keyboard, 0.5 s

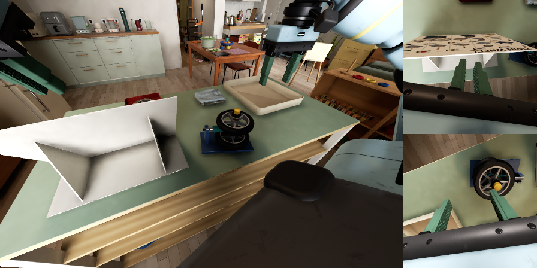R 213 149 391, -1 100 0, -96 -1 -28, 70. L -239 86 202, -7 85 52, 99 0 12, 15. Base. Camera 429, 0 68 73, 100 0 0

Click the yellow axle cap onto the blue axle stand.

R> d13 r8 s2
